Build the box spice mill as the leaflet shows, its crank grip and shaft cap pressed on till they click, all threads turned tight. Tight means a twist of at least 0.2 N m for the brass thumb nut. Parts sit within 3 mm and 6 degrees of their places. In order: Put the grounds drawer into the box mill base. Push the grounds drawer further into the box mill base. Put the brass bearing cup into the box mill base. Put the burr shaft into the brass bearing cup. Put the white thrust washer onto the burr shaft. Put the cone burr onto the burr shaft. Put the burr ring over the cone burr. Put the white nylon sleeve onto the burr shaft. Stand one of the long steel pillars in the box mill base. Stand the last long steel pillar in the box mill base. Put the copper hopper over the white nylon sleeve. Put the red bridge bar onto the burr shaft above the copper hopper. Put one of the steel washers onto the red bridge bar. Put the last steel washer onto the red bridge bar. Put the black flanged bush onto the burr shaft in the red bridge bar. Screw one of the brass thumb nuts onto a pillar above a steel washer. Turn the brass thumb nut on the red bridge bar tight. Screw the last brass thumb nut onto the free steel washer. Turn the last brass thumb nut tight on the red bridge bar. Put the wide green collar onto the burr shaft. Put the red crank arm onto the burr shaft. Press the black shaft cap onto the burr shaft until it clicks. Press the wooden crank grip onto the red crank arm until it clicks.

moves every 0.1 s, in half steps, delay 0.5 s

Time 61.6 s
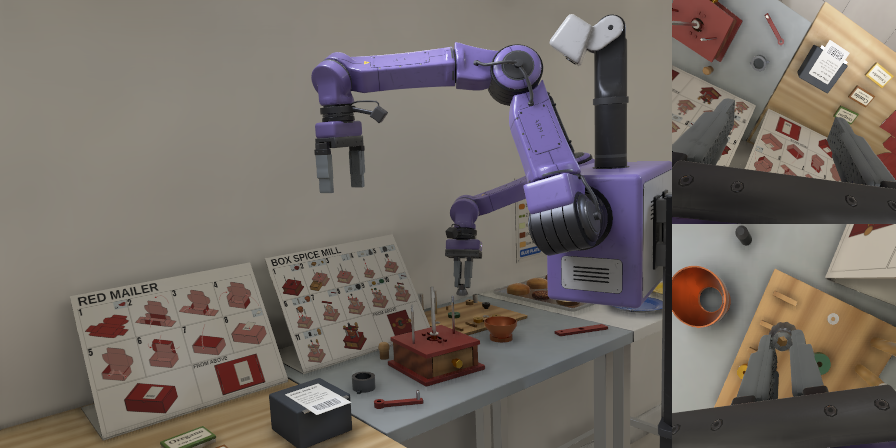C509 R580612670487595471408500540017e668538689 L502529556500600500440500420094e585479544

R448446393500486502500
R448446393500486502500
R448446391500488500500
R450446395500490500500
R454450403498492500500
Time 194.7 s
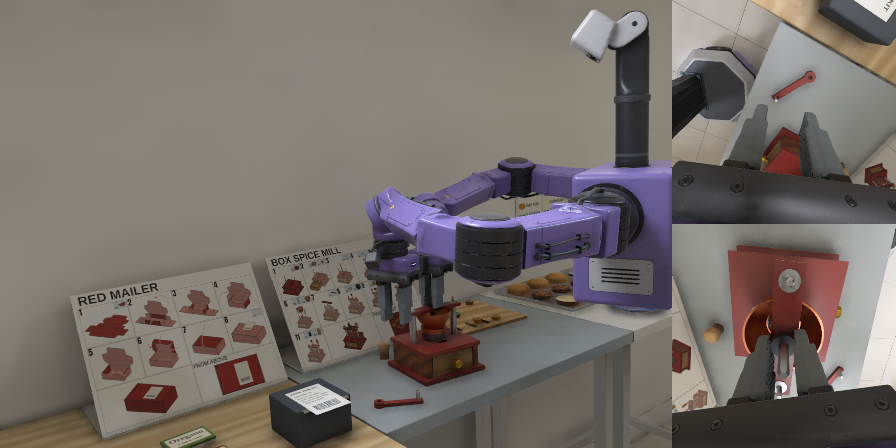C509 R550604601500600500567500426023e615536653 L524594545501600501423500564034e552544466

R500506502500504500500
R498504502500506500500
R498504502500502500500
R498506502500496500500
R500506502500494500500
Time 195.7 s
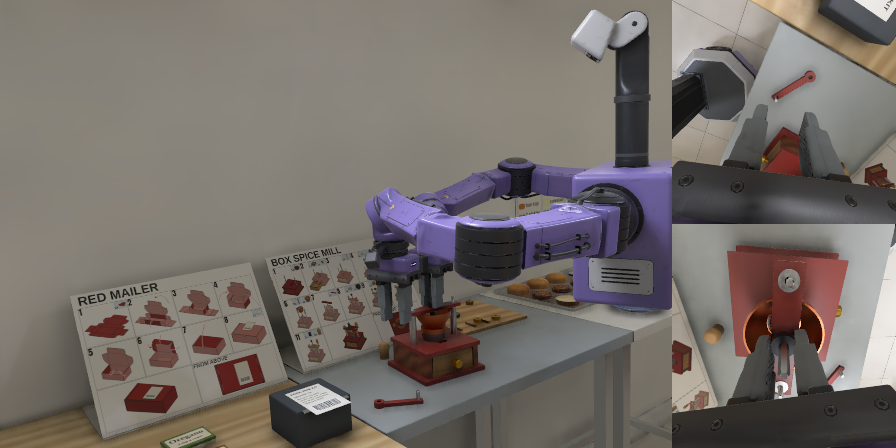C509 R550604601500600500567500426023e615537653 L524594546501600501423500564034e551544466

R502504500502492500500
hold
R502504500500502500500
R502506498500508500500
hold
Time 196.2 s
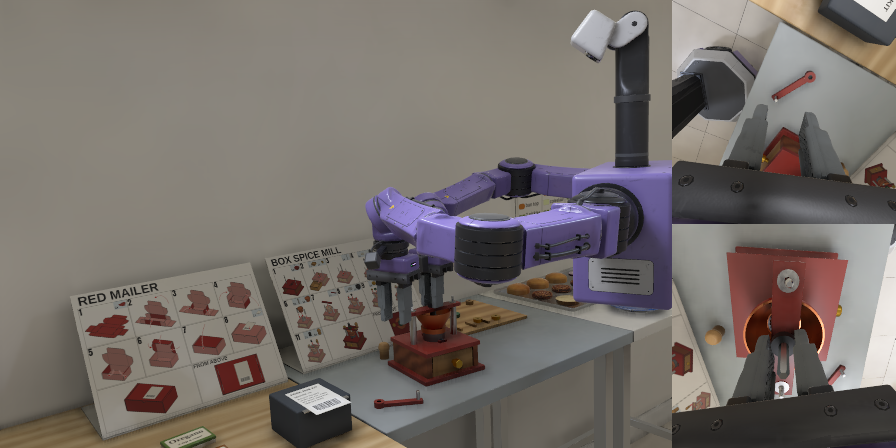C509 R550604601500600500566500425023e615537653 L524594545501600501423500564034e551544466

R500504498500498498500
R498504498498492498500
hold
R498506498500500500500
R496506500500506500500
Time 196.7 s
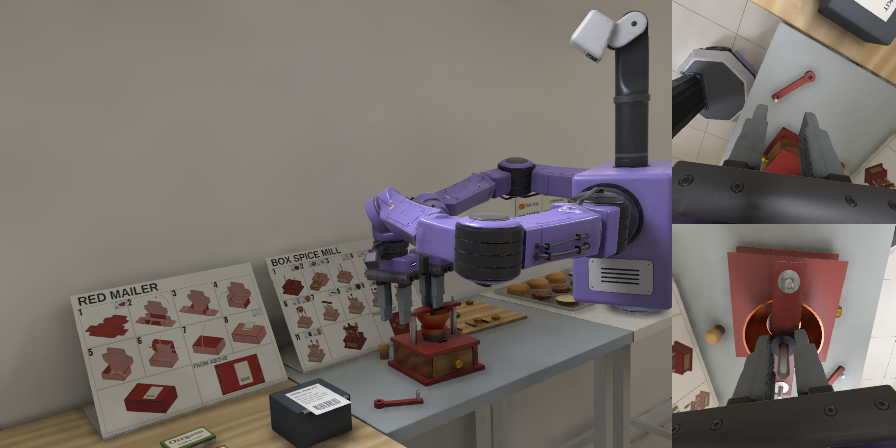C509 R550604601500600501566501425023e615536653 L524594546501600501423500564034e551544466

R498504502500506500500
R498504502500502500500
R498504504500496500500
R498506504500494500500
R500504506500498500500
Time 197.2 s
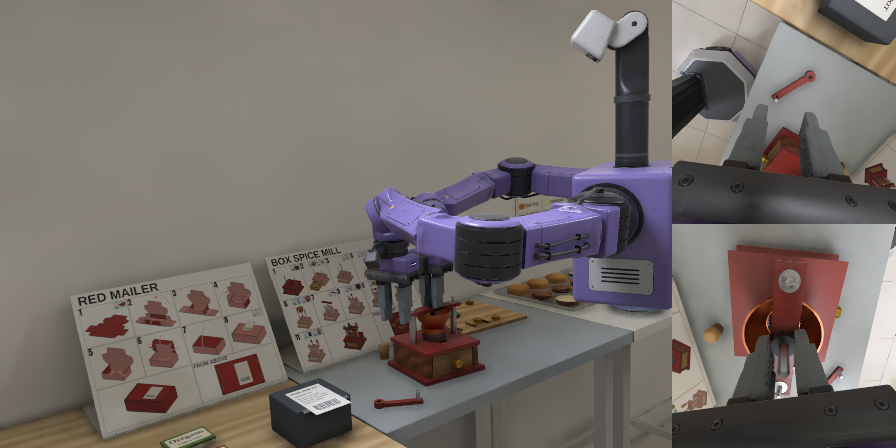C509 R550604601500600501568500426023e615536652 L524594546501600501423500564034e551544466

R500504504500504500500
R502506504500508500500
R502504504500504500500
R504504502502496500500
R504506502502492500500
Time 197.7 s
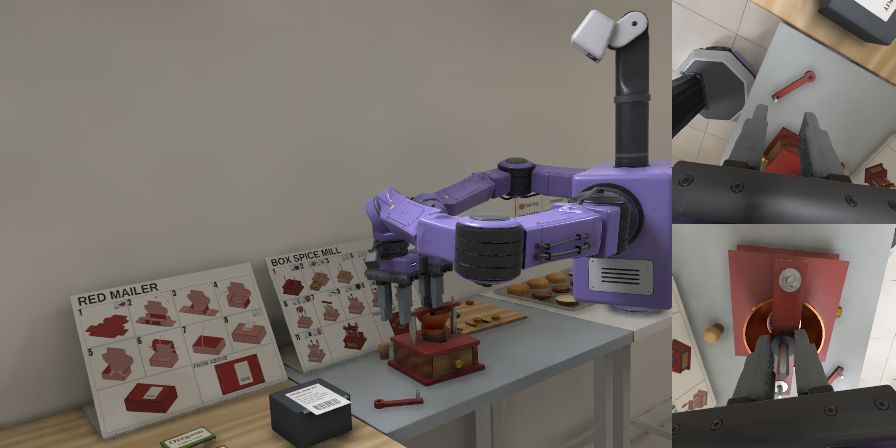C509 R550604601500600500568500427023e615537652 L524594546501600501423500564034e551544466

R504506500500496500500
R504504500500504500500
R502504498500508498500
R502504498500504498500
R504506496500498498500
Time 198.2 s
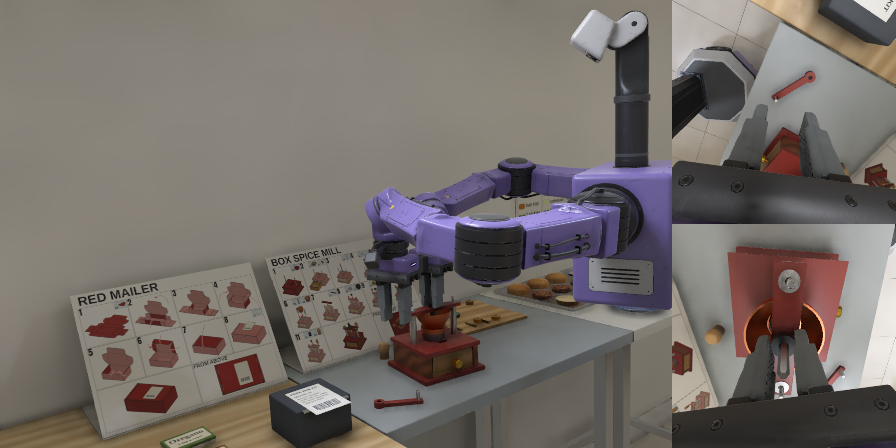C509 R550604602500600500567500426023e615537653 L524594545501600501423500564034e552544466

R502504496500492500500
R500504496
R500506496500502500500
R498506496498508500500
R496504496
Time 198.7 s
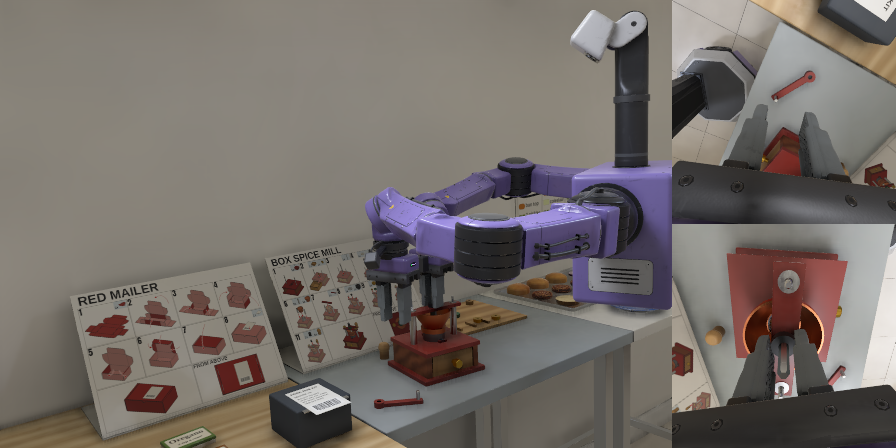C509 R550604601500600501566500425023e615536653 L524594546501600501423500564034e551544466

R496504498498498498500
R496504500500492498500
R496506502
R496504502500500500500
R496504504500506500500
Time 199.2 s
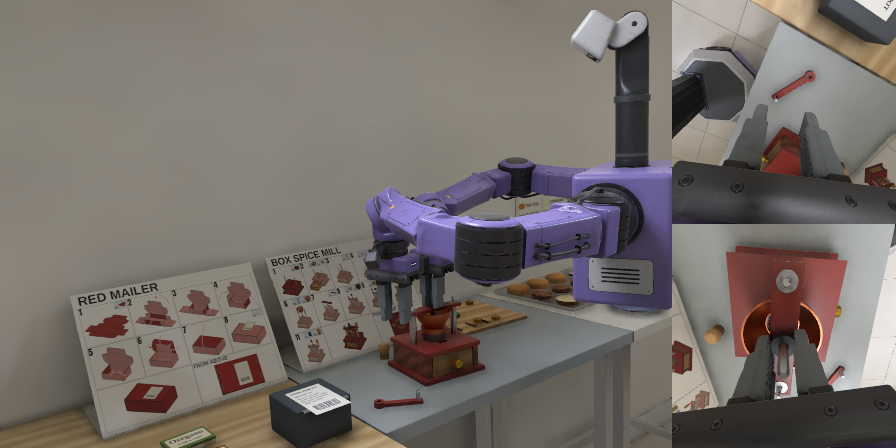C509 R550604601500600501566501425023e615536653 L524594546501600501423500564034e551544466

R496504506500508500500
R496506506500502500500
R498504508500496502500
R498504506500492502500
R498504508500498500500
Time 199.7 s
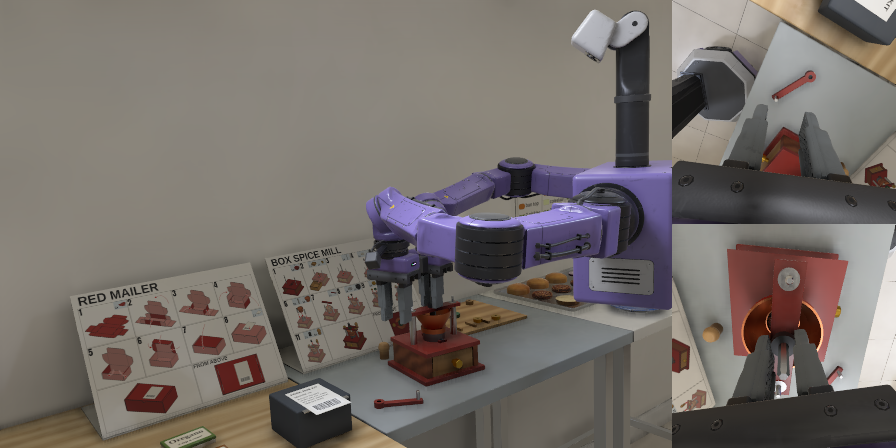C509 R550604601500600500568500426023e614537652 L524594546501600501423500564034e551544466

R500506508500504500500
R500506508502508500500
R502504508502504500500
R504504508502498500500
R504506510500494500500
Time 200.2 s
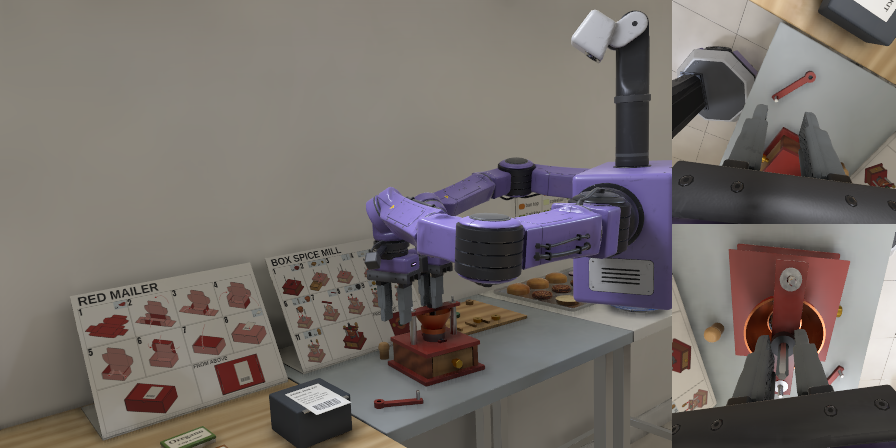C509 R549604601500600500568500427023e615537653 L524594545501600501423500564034e552544466

R504506510
R504506508502502500500
R504504506502508500500
R504506504
R502506502
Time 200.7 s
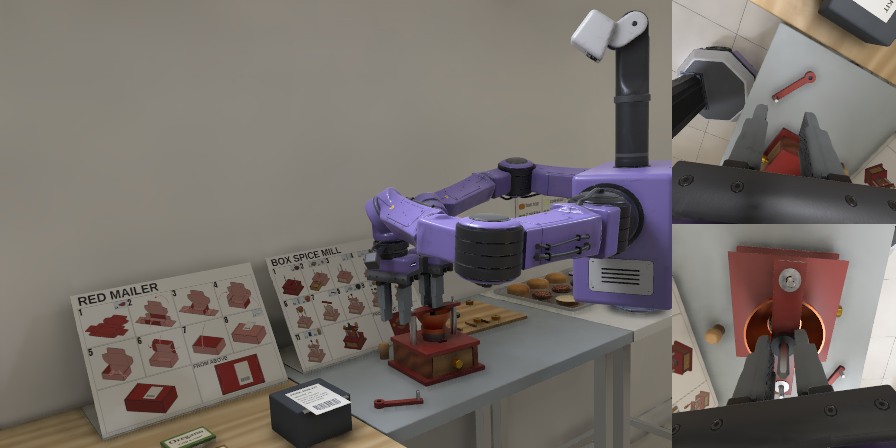C509 R550604602500600500567500426023e615537653 L524594545501600501423500564034e552544466

hold
R500504500500500498500
R498504500500498498500
hold
R502506500500496500500
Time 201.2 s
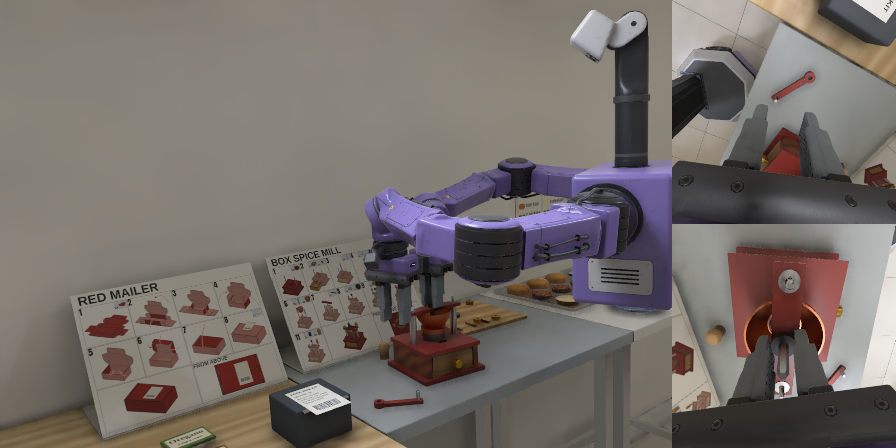C509 R550604602499600500566500425023e616537654 L524594545501600501423500564034e552544466

R504504500500492500500
R502504498500492500500
R502506498500498500500
R502506496500504500500
R502504496500506500500
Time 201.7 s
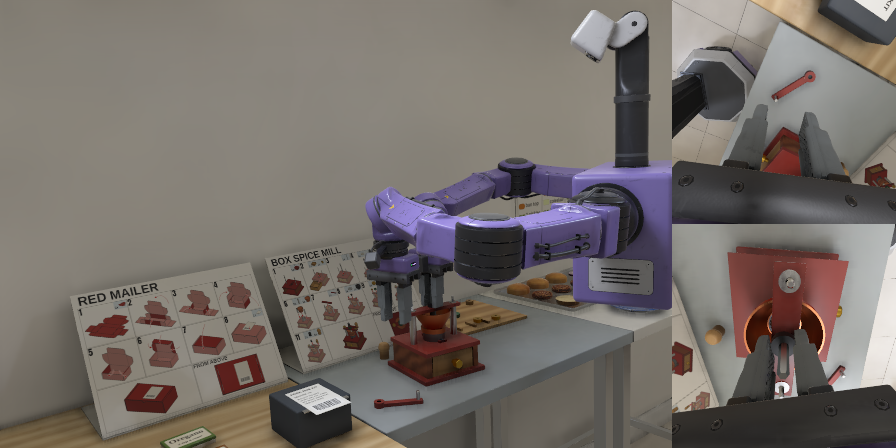C509 R550604602500600500566500425023e615537653 L524594546501600501423500564034e551544466

R500504496
R498504496500496498500
R498504498498492498500
R496504498498496500500
R496504500500504500500
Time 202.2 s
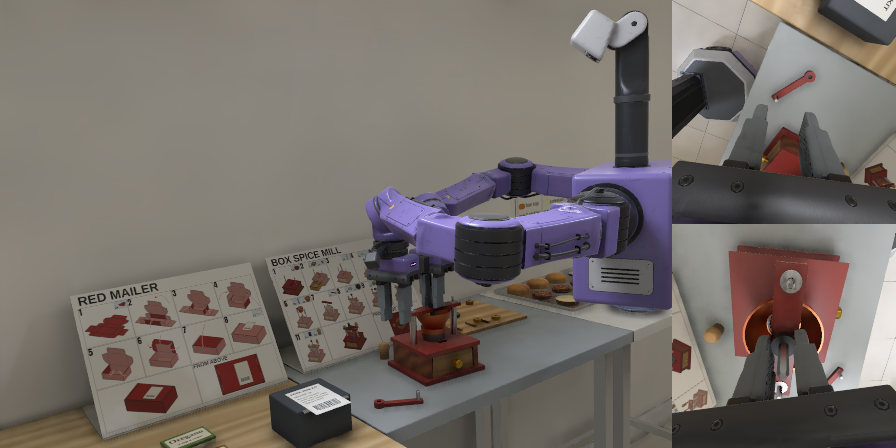C509 R550604601499600501568501427023e615536653 L524594546501600501423500564034e551544466

R498506500500508500500
R498504502
R496504504500498500500
R496504504500492500500
R498506504500494500500
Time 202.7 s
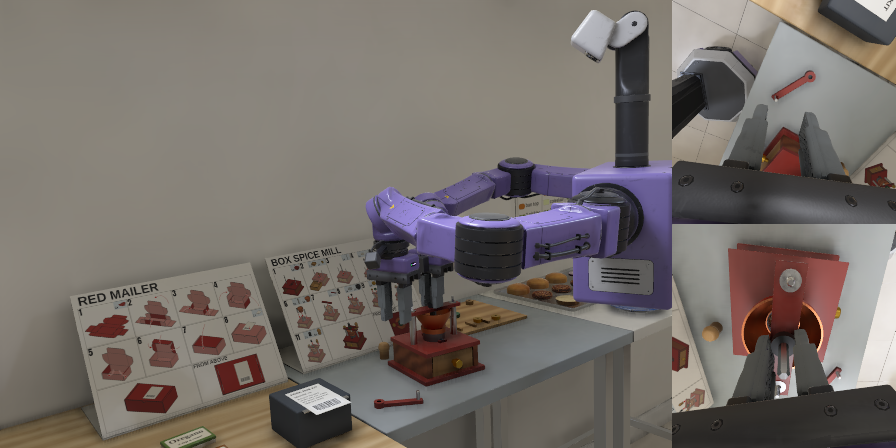C509 R550604601500600500569500428023e615537652 L524594546501600501423500564034e551544466

R500504504500502500500
R500504504500508500500
hold
hold
hold
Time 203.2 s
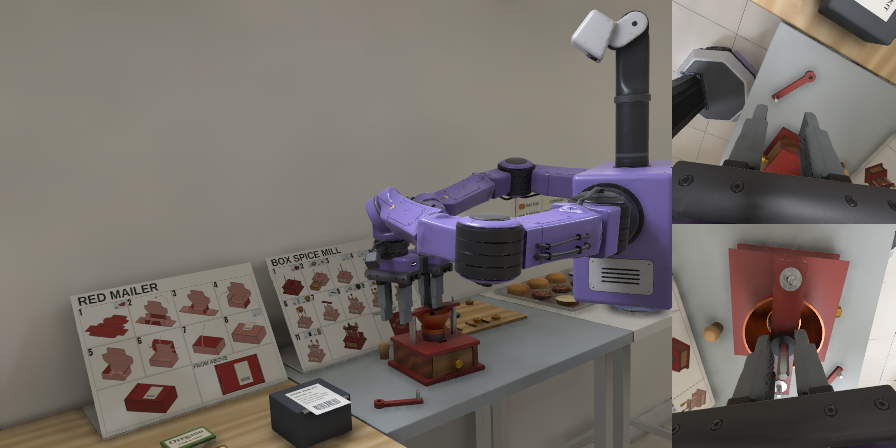C509 R549604601500600500569500428023e615537652 L524594546501600501423500564034e552544466

R500500500
hold
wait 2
R500500500500500500515
hold
hold
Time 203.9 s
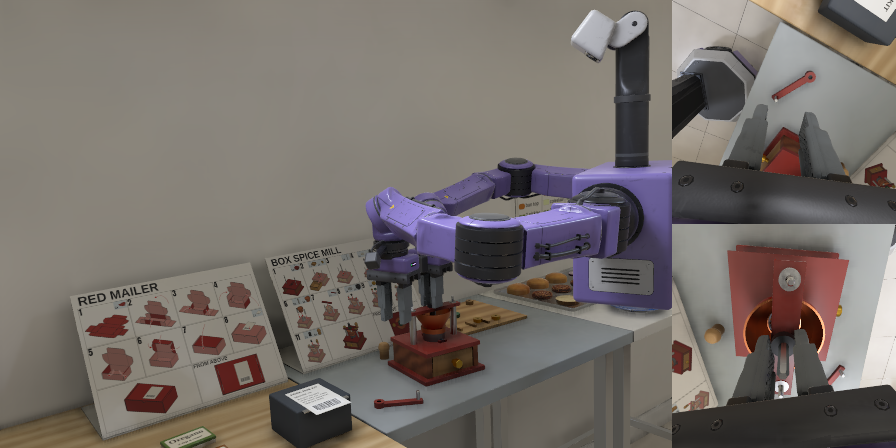C509 R550604601500600500567500426023e615537653 L524594545501600501423500564034e552544466

hold
R500490502500498500500 L498506494500506500500
R502462506500492500500 L494526478500524500500
R510440518500486500500 L487546462500544500500
R533450545500470500500 L485556454498560502500
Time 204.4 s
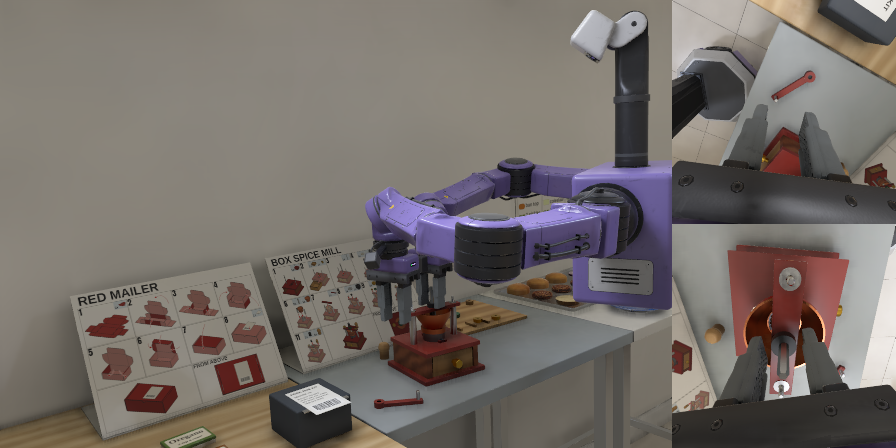C509 R549604601500600500567500426038e615537653 L524594546501600501423500564034e551544466

R555478573500454500500 L485554454500566502500
R568506593500438500500 L487554458500568502500
R570522599500428498500 L487556462500568502500
R566530595500422498500 L487562464500564504500
R562532587502420498500 L489560468500554502500
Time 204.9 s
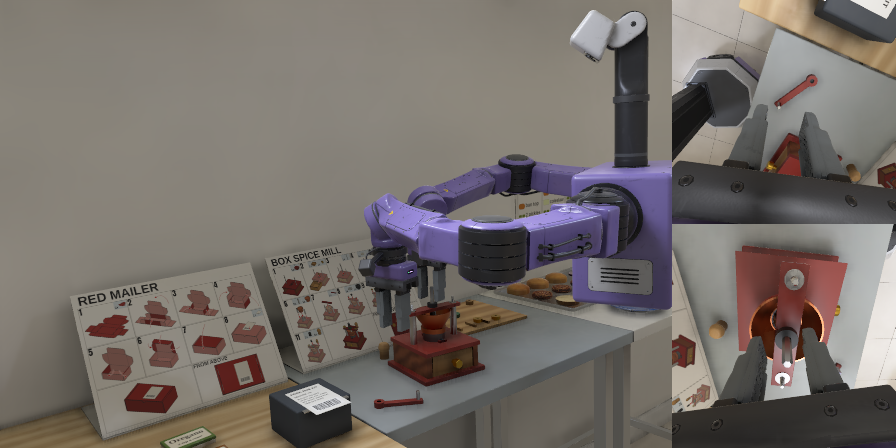C509 R550599603500600500570500429038e616534653 L523599542502600501432501573034e553545464

R557534581502420498500 L494540480500534502500
R557536579502420498500 L496516492
R555538577500420498500
R553538575500420500500
R553538573500420500500
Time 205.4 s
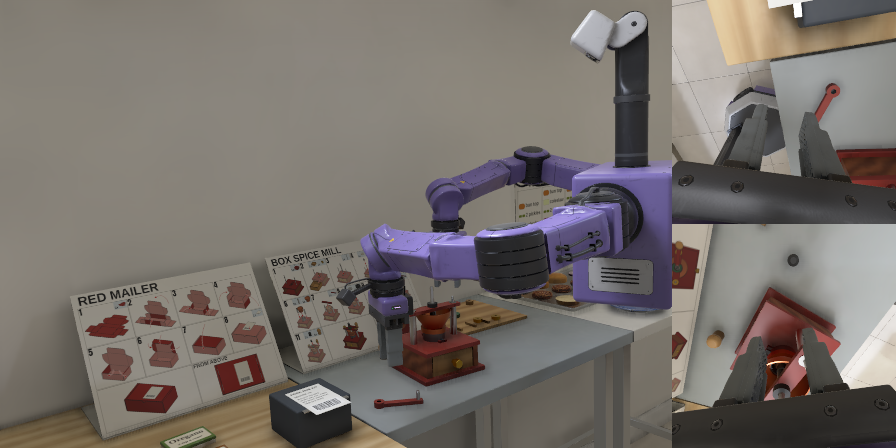C509 R564599622500600500595500469038e632531670 L519612533501600500479500598034e558547459

R551540571500420500500
R551542573500420498500
R553544575500420498500
R555548579502422500500
R559552581500422500500 L502500500
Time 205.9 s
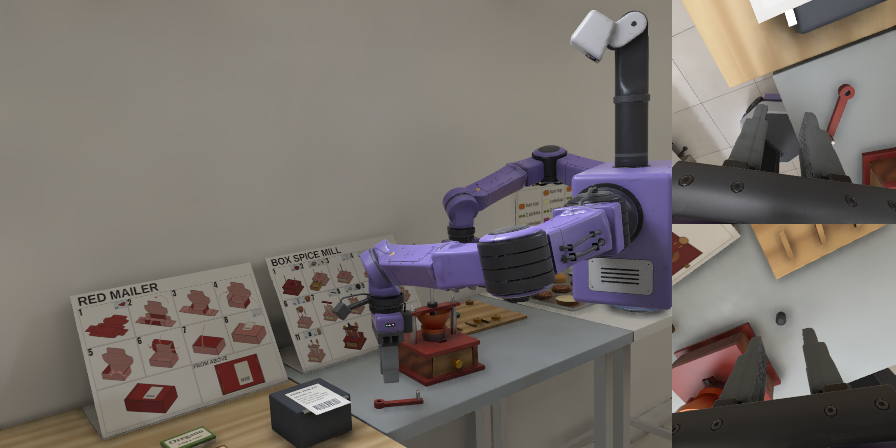C509 R577607640500600500594500533038e648532680 L518617530500600500494500600034e559548458

R561554583500424500500
R560554585500430500500
R555552579502442500500 L500500500
R547544565502458500500
R529528539502476500500
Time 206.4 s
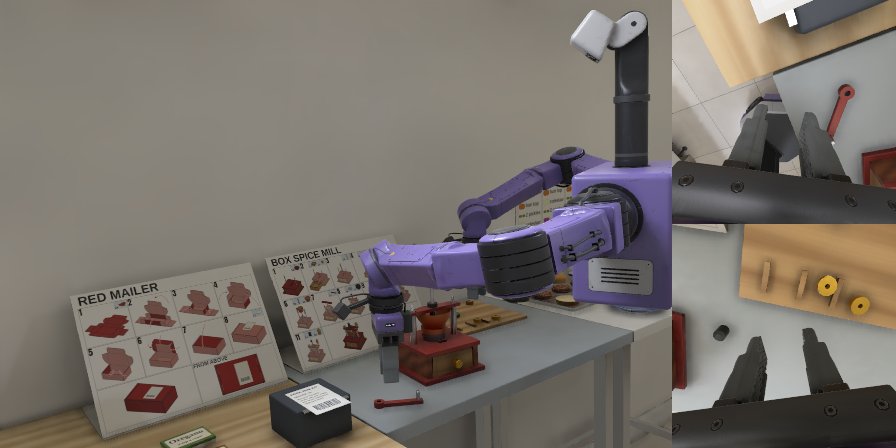C509 R589617658500600500556500583038e664534685 L518617530500600500494500600034e559548458

hold
R502502502
hold
hold
hold
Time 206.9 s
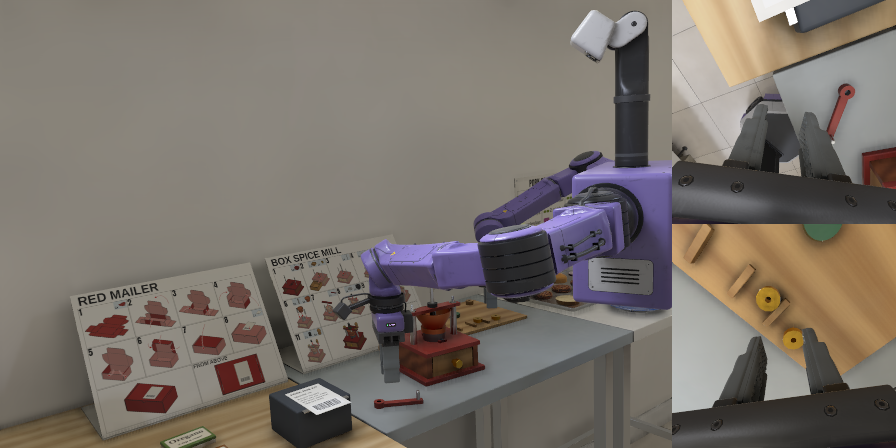C509 R603629676500600500507500600038e678538687 L518617530500600500494500600034e559548458

hold
hold
L502500502
hold
hold
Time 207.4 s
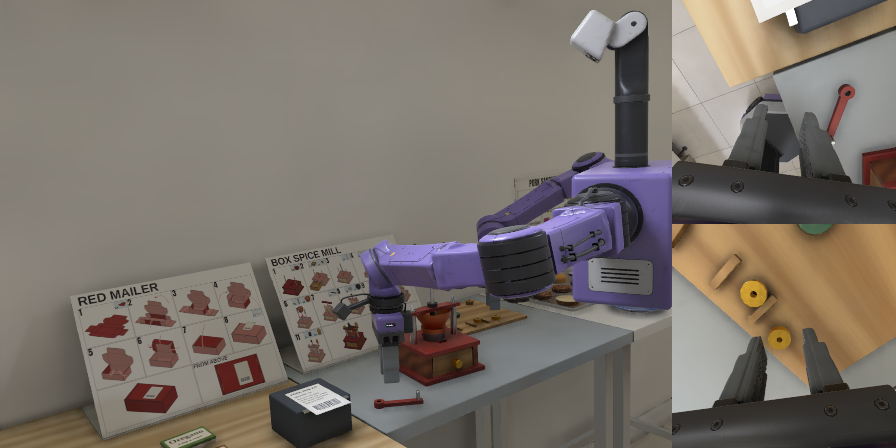C509 R604631678500600501503499600038e679539687 L518617530500600500494500600034e559548458

hold
R506514494498502498500
R512530490496504498500
R510542490
R504542496
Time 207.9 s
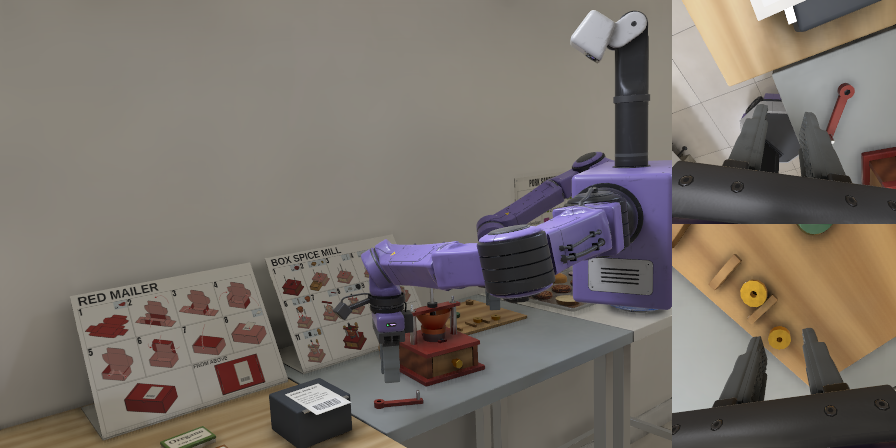C509 R604631678500600501503499600038e679539687 L519617530500600500494500600034e559548458

R502528500
R500512500
hold
hold
hold
R500500500500500500462
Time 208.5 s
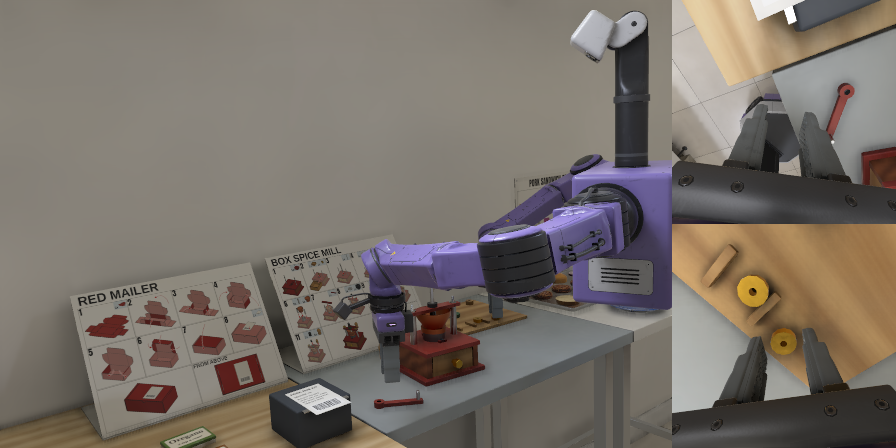C509 R605637676501600499505501600038e678541687 L519617530500600500494500600034e559548458

hold
hold
hold
R500494500
R496466498500494500500
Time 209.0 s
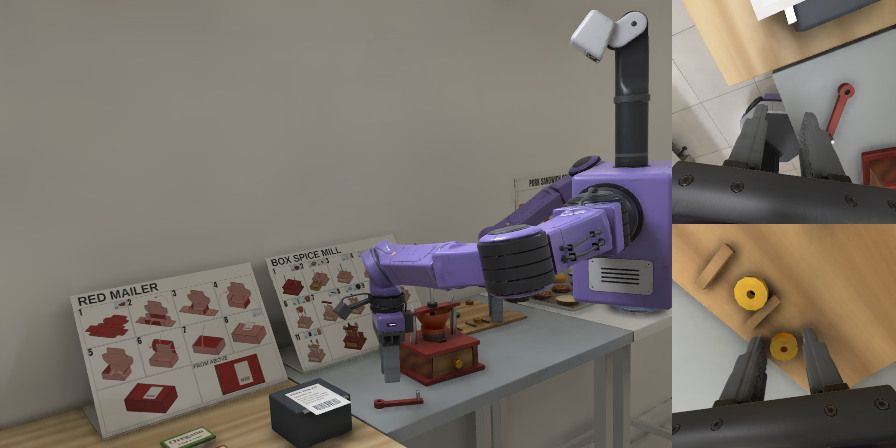C509 R606639676501600499505501600038e677541687 L519617530500600500494500600034e559548458

R486436490500486500500
R461424471500472500500
R435432451500456500500
R415448438500440500500
R407458434500430500500
R409464432500426500500
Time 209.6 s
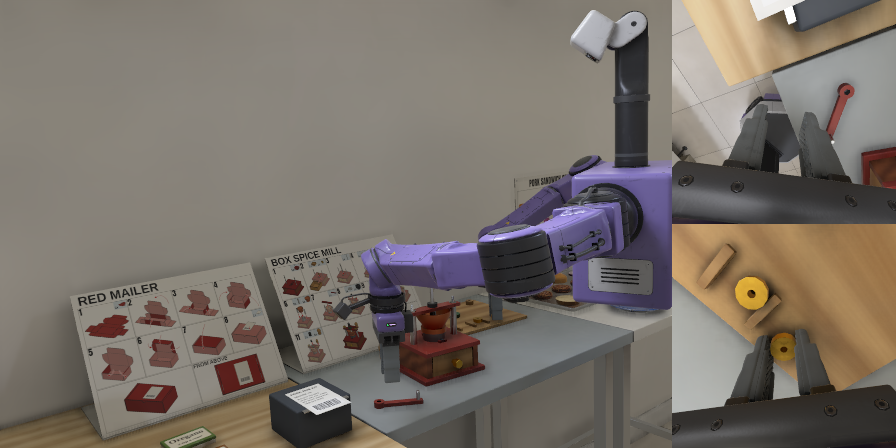C509 R605637676501600499504501600025e678541687 L519617530500600500494500600034e559548458

R415464434500422500500
R421466433498420502500
R427468433498420502500
R431468431498422502500
R435470429500422500500
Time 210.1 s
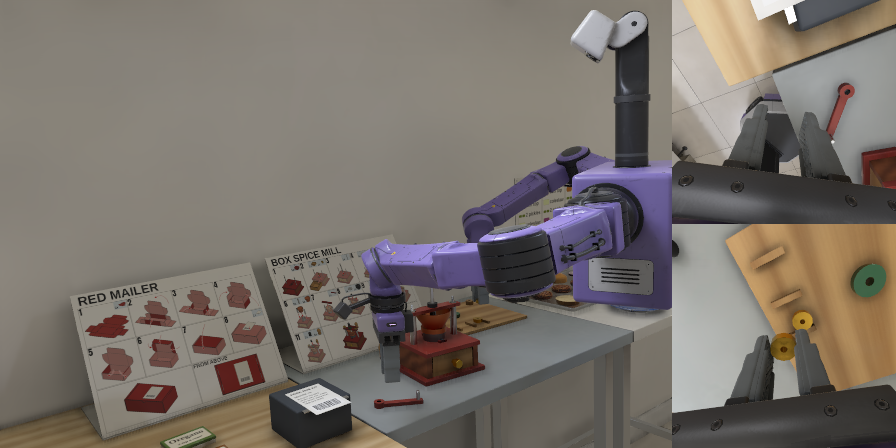C509 R591623666501600500467501594025e665533685 L519617530500600500494500600034e559548458

R439470427500420500500
R441470425500420502500
R443468425500420502500
R443468423500420502500
R445468419500420500500
